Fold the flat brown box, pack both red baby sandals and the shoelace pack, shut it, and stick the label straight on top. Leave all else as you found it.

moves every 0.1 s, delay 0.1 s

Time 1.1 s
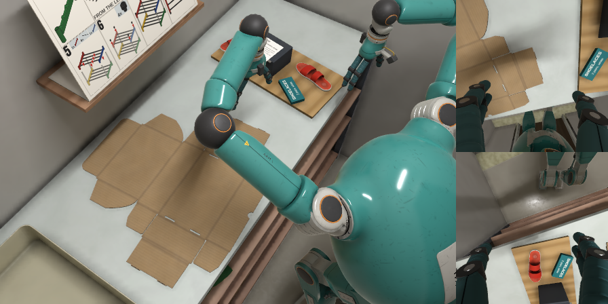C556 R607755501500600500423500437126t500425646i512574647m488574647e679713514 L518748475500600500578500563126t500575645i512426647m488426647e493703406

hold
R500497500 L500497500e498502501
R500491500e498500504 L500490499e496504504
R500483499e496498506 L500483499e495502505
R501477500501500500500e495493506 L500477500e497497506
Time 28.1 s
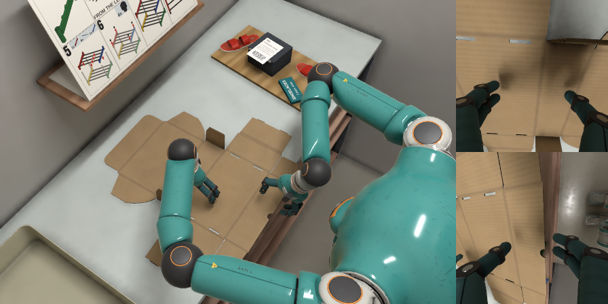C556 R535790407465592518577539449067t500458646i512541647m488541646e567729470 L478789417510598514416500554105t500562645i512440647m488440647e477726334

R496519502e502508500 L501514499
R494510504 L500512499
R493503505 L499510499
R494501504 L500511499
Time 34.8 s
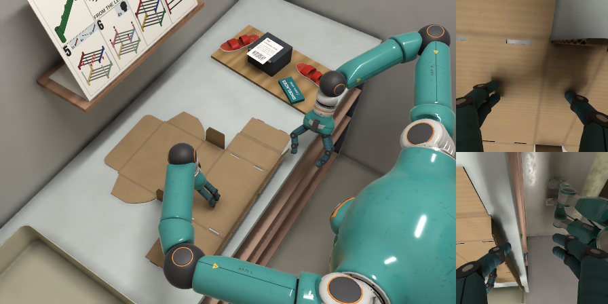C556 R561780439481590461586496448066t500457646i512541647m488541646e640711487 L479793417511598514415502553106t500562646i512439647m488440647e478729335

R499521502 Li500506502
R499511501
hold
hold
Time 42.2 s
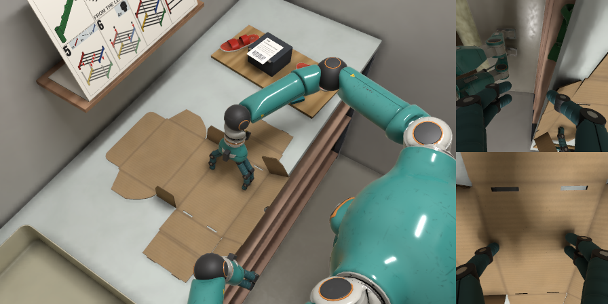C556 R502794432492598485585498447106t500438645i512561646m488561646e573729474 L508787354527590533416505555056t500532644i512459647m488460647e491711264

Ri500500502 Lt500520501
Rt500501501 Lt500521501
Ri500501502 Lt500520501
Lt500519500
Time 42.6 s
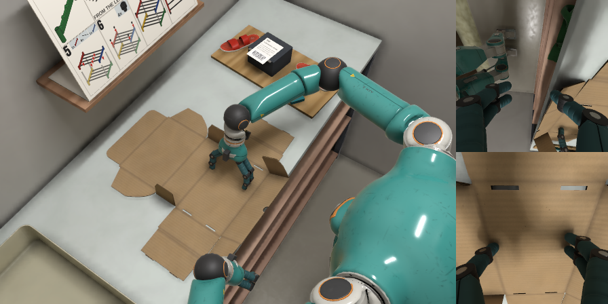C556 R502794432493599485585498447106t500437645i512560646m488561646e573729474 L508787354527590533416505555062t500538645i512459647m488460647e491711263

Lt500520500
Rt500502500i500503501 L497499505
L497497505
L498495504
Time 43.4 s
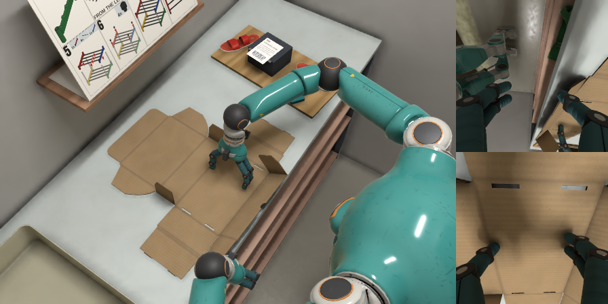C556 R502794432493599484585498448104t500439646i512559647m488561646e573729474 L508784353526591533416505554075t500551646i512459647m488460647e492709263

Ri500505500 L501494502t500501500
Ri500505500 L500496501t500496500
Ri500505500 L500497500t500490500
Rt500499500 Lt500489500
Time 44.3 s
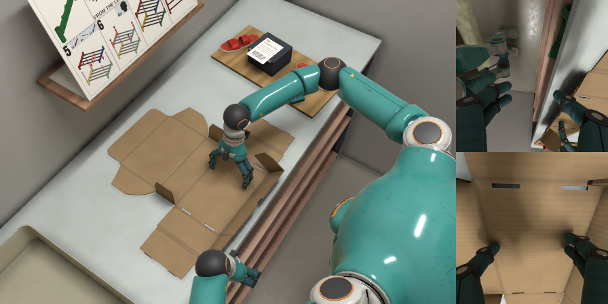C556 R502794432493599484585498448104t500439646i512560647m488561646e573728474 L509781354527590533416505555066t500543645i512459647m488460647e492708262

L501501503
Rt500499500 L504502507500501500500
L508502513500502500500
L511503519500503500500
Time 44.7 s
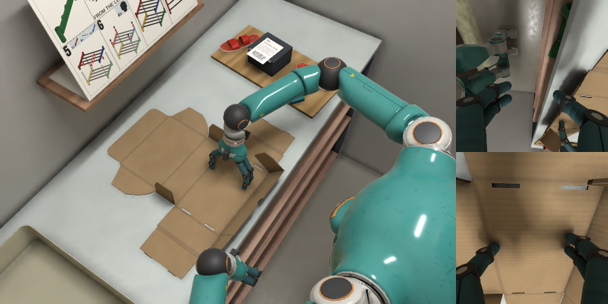C556 R502794432493599485585498448105t500438646i512560646m488561646e573729474 L510782355527590533417505555066t500543645i512459647m488460647e491709264

L514505522500504500500
L514505523500504500500
L507501521
Ri500507500 L499497517500501500500
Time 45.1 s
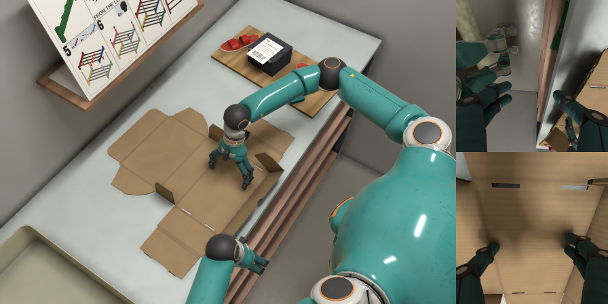C556 R502794432493599485585498448105t500438646i512561646m488561646e573729474 L516783364529591531420505560066t500543645i512459647m488460647e484716273

L494495514
L490494513
L488494513
L488494513
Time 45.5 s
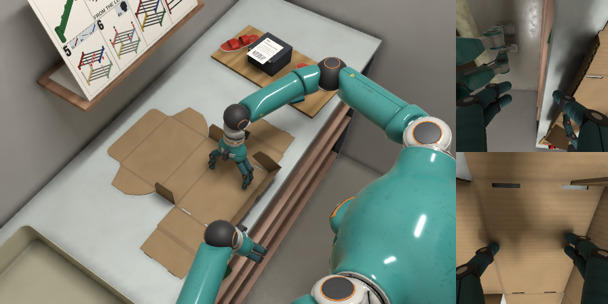C556 R502794432493599484585498448106t500438646i512561647m488561646e573729474 L514781370529591531421505561065t500542645i512459647m488460647e481719280

L488495511
L488496510
L490498507
L493499504t500501501
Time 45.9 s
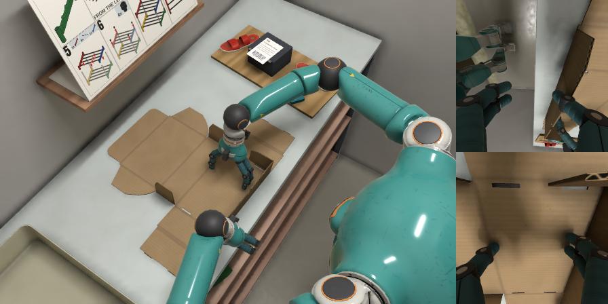C556 R502794432493599484585498447106t500438646i512561647m488561646e573729474 L509779375529591531421505561065t500542645i512459647m488460647e479720283

L496499502
hold
hold
L500501500
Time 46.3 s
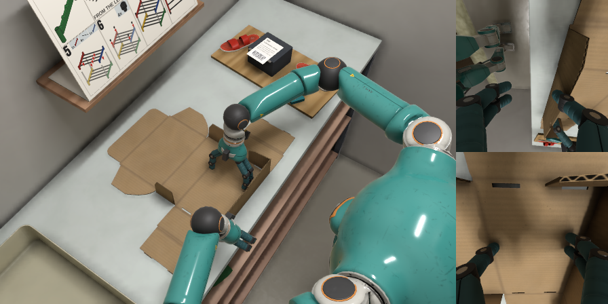C556 R502794432493599484585498447106t500438646i512561647m488561646e573729474 L507778376529591531421505561065t500541646i512459647m488460647e479720284

Ri500506499 L504502496
L508503492t500502499
L511505485
L512506478
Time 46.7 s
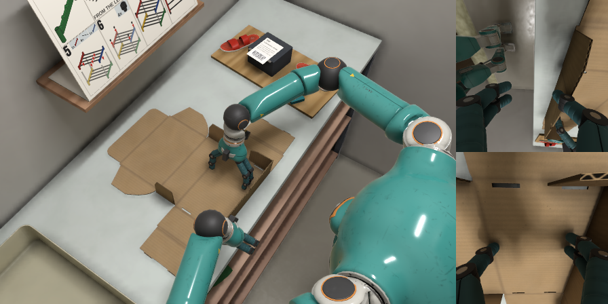C556 R502794432493599484585498447106t500438646i512561646m488561646e573729474 L509779374529591531421505561066t500542646i512459647m488460647e479719283

L509507475t500500499
Ri500505500 L504508475t500499500
L495511477
L486513481
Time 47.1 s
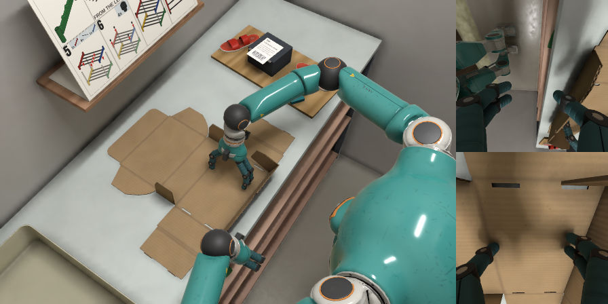C556 R502794432492599485585498447106t500438646i512561646m488561646e573729474 L512782363529591531420505560066t500543645i512459647m488460647e484717273

L481514485
Rt500501500 L481513487
Ri500505500 L485510490
L490507494
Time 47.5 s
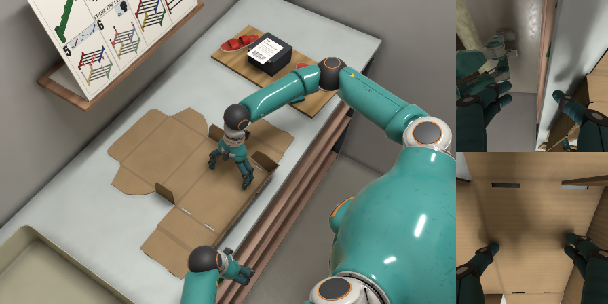C556 R502794432493599485585498447106t500438645i512561646m488561646e573729474 L505788357529590531420505560066t500542645i512459647m488460647e488715267

L495504498
Ri500504500 L498501500
hold
hold
L498505502
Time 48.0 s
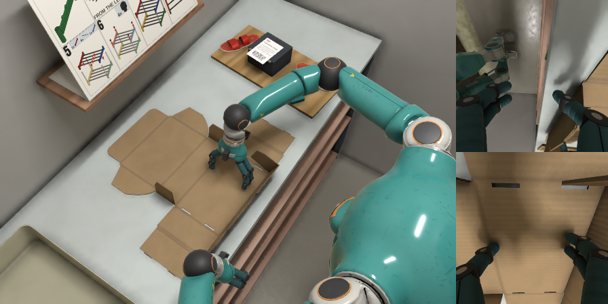C556 R502794432493599484585498447106t500438645i512561646m488561646e573729474 L503789356529590531420505560066t500542645i512459647m488460647e488715266

L496510505
L491510508
L486505510
L482499512e493503511
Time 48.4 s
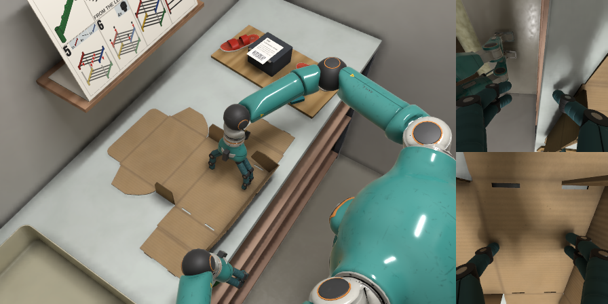C556 R502794432493599484585498447106t500438645i512561646m488561646e573729474 L501792358529590531420505560066t500542645i512459647m488460647e487718268

L481494514
L483492516
Ri500503500 L486492519
Ri500503501 L490492522
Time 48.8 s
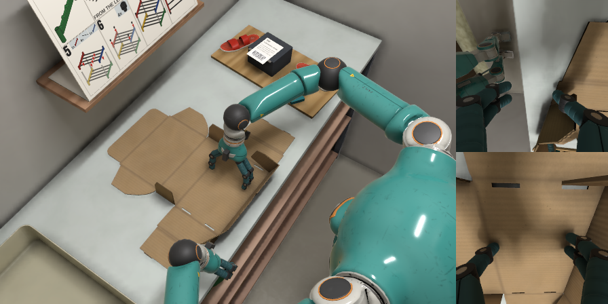C556 R502794432493599485585498447106t500438645i512561646m488561646e573729474 L494791363529590531420505560065t500542645i512459647m488460647e484720273

Rt500502500 L494493524499500501500
L498494525498500501500
L502495525498500502500t500501501
L507497524497500503500
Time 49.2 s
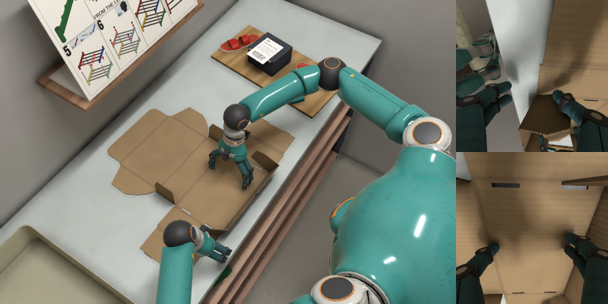C556 R502794432493599484585498447106t500438645i512561647m488561646e573729474 L491787373528591530420505560065t500542645i512459647m488460647e479722282

Rt500501501 L510498524496500503500
Ri500503500 L514499523495500503500
L516501520495500504500
L519503517495500504500e495499528
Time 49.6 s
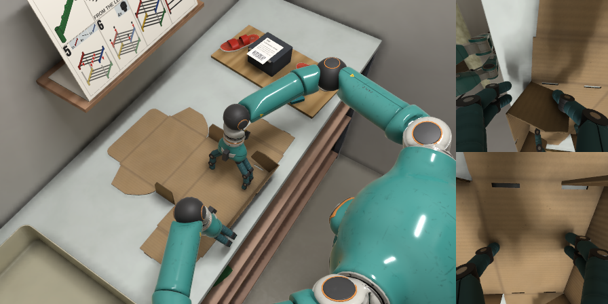C556 R502794432493599484585498448105t500438646i512561647m488561646e573729474 L495786383524594524420505560065t500542646i512459647m488460647e476725295

Ri500503500 L522504514495500504500t500501499
L523505509495500504500
L523506505495500503500
L518505502496500502500
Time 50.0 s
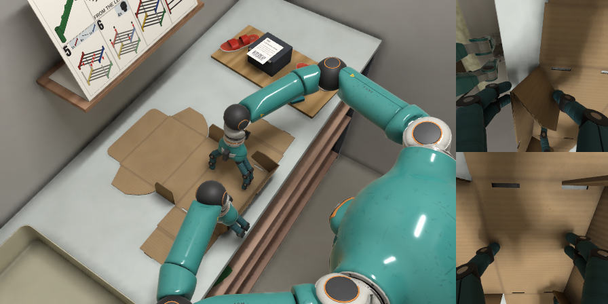C556 R502794432493599485585498447105t500439646i512561647m488561646e573729474 L504788389518597517420505560066t500543646i512459647m488460647e474725307

L512504501497500502500
L507503500t500499500
Rt500500499
Rt500500499i500502500 Lt500498500
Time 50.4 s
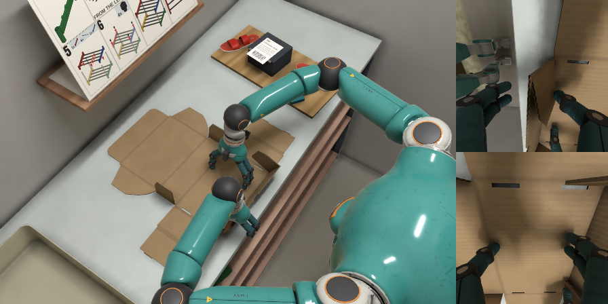C556 R502794432493599485585498447105t500439646i512561647m488561646e573729474 L510790389515598513420505559067t500543645i512459647m488460647e474726312

hold
R503509498t500504500i500497500m500495500 L498499500
R503502499501501502500t500513500i500488500m500488500 L493491500501500499500
R502493501501502502500t500513501i500487501m500488500 L486482500503500498500
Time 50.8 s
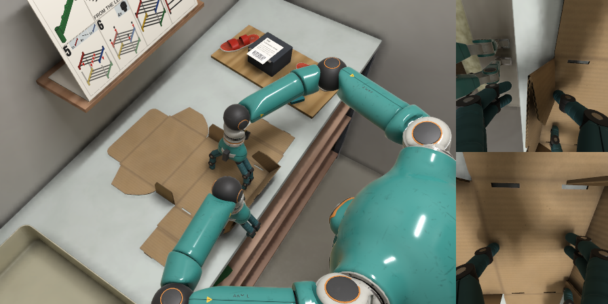C556 R502794432493599484585498448105t500438645i512561646m488560646e573729474 L510789389515598513420505559066t500543645i512459647m488460647e474726312

R502475506501503502500i500486501m500488500 L476476495505500496500
R502458508500504502500t500505500i500488500m500489500 L469476488507500494500
R504453509500503500500t500503500i500495500m500495500 L467482477508501494500
R507455510500502498500t500504500i500495500m500495500 L468490469506501495500
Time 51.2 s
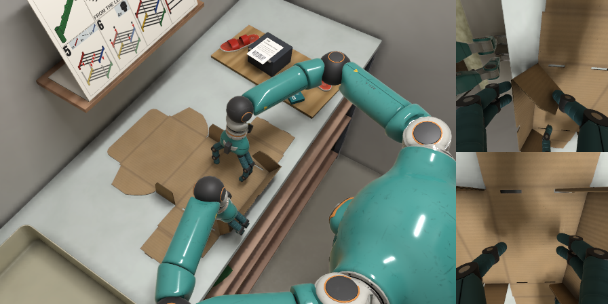C556 R503785434490598485583500444078t500451646i512546647m488546646e575724476 L500780387521596520420505560065t500542645i512459647m488460647e475721302

R518467514500500494500i500499500m500499500 L467497467500501497500
R530481519501498490500t500508500i500489499m500489499 L466503468494502499500
R538492522501496487500t500501500i500498500m500499500 L465506470489504501500
R542497523500495486500t500502500i500498500m500498500 L465507470486504503500e500493502
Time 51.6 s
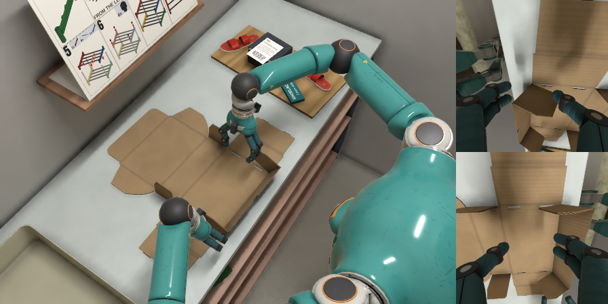C556 R511770440498599486582494444069t500455646i512541647m488541646e580716479 L486778374526594521421508561066t500542645i512459647m488459647e478719287

R543503525500495486500t500501500i500504501m500504501 L465506471485504503500
R541506528500496489500 L465506471486504503500
R536513533500498493500i500502500m500502500 L467508473486504503500
R531517537500499497500 L470506476487504504500
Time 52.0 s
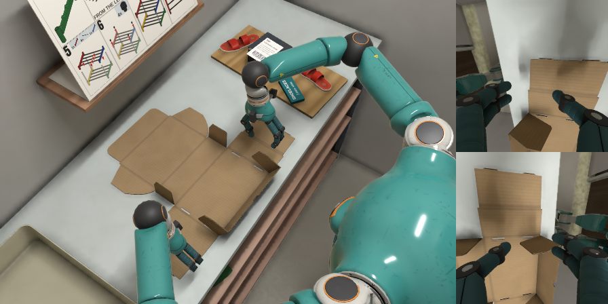C556 R530770451518598487583478449066t500457646i512540647m488540647e589714484 L470781360523597500425518564066t500542645i512459647m488459647e477717289

R529519539 L478504482490503503500
R528519539 L486503488494501502500
R527519538
R525518535 L498501499
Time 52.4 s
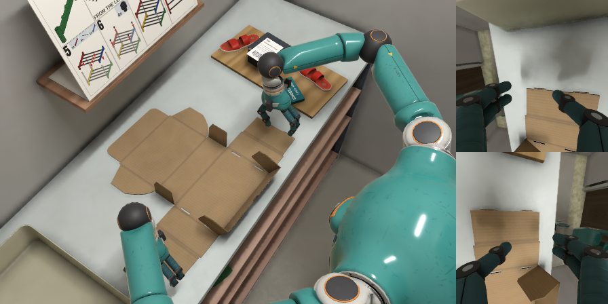C556 R543778467520597487583476450066t500458646i512541647m488541647e604716488 L460782352519597485427524564066t500542645i512459647m488459647e477718292

R519514527501500500500e520499503
R512509517e510496501 L500500500
R505503507e504497500
R501500502e501500500
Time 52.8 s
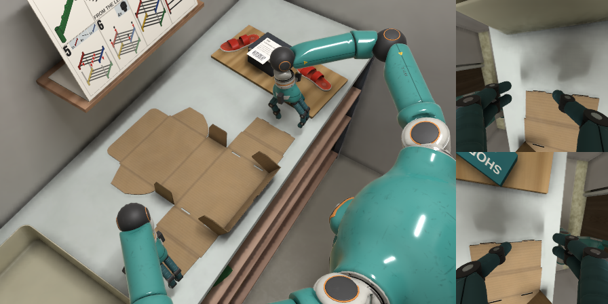C556 R551784479521597487583476450066t500458646i512541647m488541647e613716490 L460783352518597484427524563066t500542645i512459647m488459647e477718292

hold
hold
hold
hold
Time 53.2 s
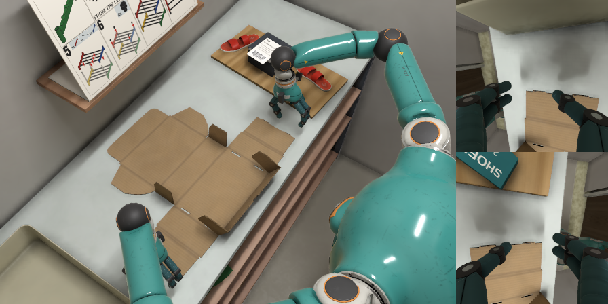C556 R552784480520597487583476450066t500458646i512541647m488541647e614716490 L459783352518597484427524563066t500542645i512459647m488459647e477718292

R501500500
hold
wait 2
R500504499 L500504500
R500509498 L499509501500501500500
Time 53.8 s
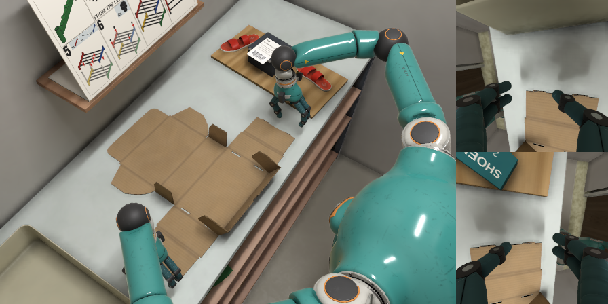C556 R552784480520597488583476450066t500458646i512541647m488541647e614716490 L459783352518597484426524563066t500542645i512459647m488459647e477718292

R500515498 L498515502
R500518498500501500500 L498519502
R500517498 L499517502
R500513498 L499513501
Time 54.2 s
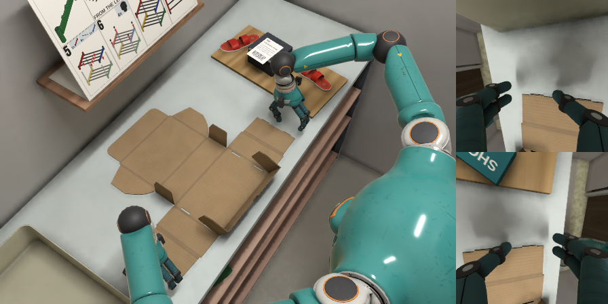C556 R552789479520597487583476449066t500458646i512541647m488541647e613719490 L459788352518597484427524564066t500542645i512459647m488459647e476721293

R499509499 L499509500
R499505500 L500505500
R500504499t500499500 L501503500t500501500
Rt500498500 L501503500
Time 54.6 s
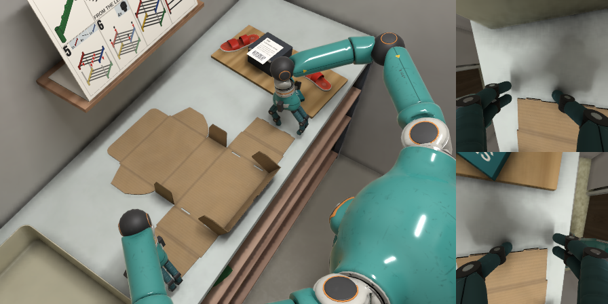C556 R552793478520597488583477449064t500460645i512541647m488541647e613720490 L458792353518597485427523564065t500541645i512459647m488459647e476722293

L501503500499501499500t500502501
Rt500497501
hold
Rt500496501 L501503500t500503501
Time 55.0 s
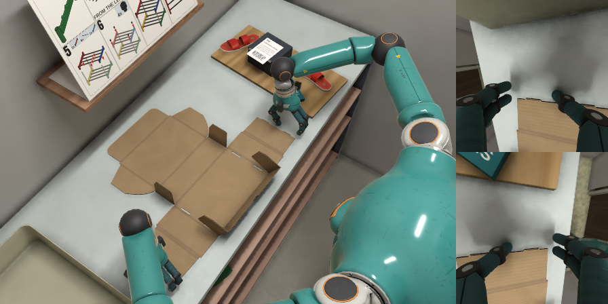C556 R552793478519597488583477449064t500460645i512541647m488541647e613720490 L458792353517597485427523564065t500541645i512459647m488459647e476722293

R500503498 L502502501
R499502497 L503501503
R497501495t500496501 L504501504t500503501
R496501494 L504501505
R496501494 L504501506t500503500
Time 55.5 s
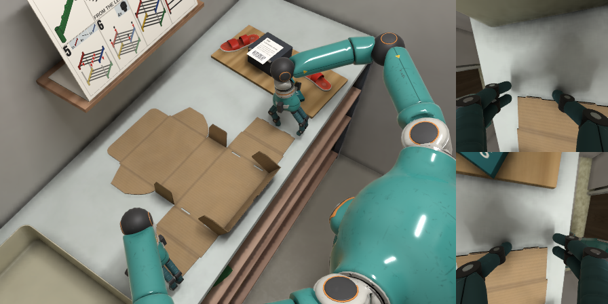C556 R551793477519597488583477449066t500458646i512541647m488541647e612720490 L459792353517597484427523564065t500542646i512459647m488459647e476722294

R496502495t500497500 L504501506
R497502496 L504502505
R498502496 L503502503500500499500
hold
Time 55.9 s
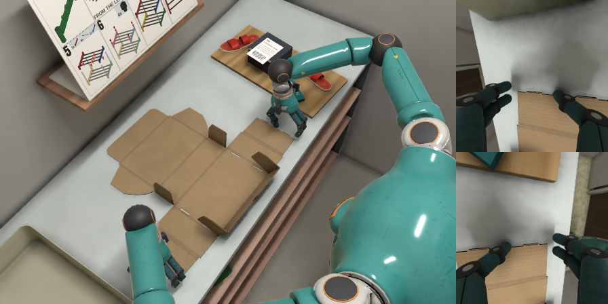C556 R550793476520597488582477448066t500458646i512541647m488541647e611720490 L460792355517597484427524564066t500542646i512459647m488459647e476723295

L502501503
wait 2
R498500497t500498500 L502499503
R498497496 L502497503t500501500
R498491496 L503491504
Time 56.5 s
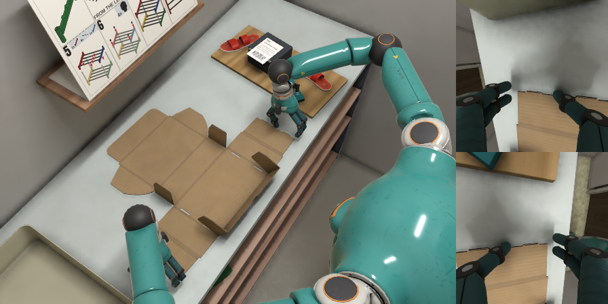C556 R550793476520597488582477448067t500457646i512541647m488541647e611721490 L460792355518597484426524563067t500543646i512459647m488459647e476723295

R497485496 L503485504
R496480494t500499500 L504480506
R495476492 L506476508
R493472490t500500501 L508472510
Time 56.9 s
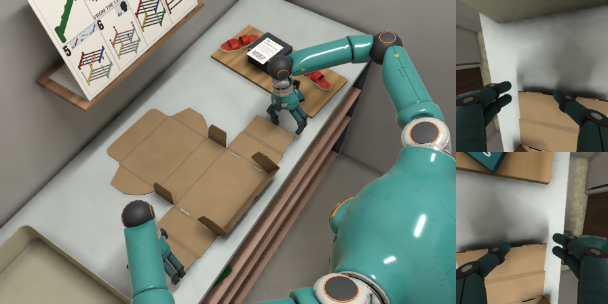C556 R550787475521597488582476448068t500456645i512541647m488541647e611718490 L461786355518597483426524563067t500543646i512459647m488459647e476721295

R491469488 L509469512e499485508
R489466484t500501500 L511466516
R487466481 L514466520
R484467477e481486495 L517467523t500501500
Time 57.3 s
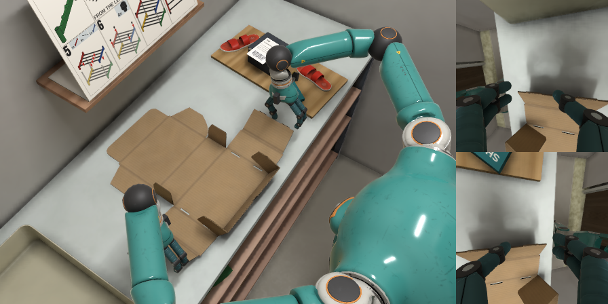C556 R547774471520597488582477448067t500457646i512541647m488541647e608714489 L464773360518597484426524563066t500542645i512459647m488459647e475715298

R481469475 L519469525t500501500
R480473472t500501500 L521473528t500501500e500487522
R479478471 L522477530t500499500e501483525
R477482469 L523482531e502484526
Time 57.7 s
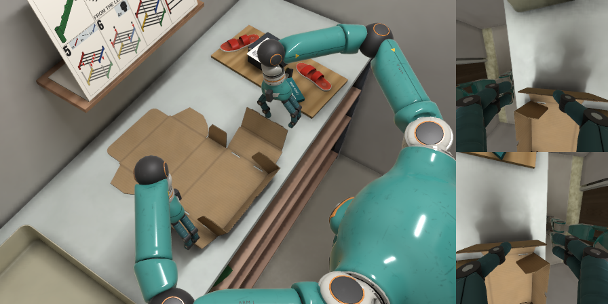C556 R539761461520597488583477449066t500457646i512541647m488541647e599709486 L472760370518597484427524564067t500543645i512459647m488459647e475710306

R476487467 L524487532
R476491467 L524491534
R477497468499500499500 L523497533
R481500474 L519500526
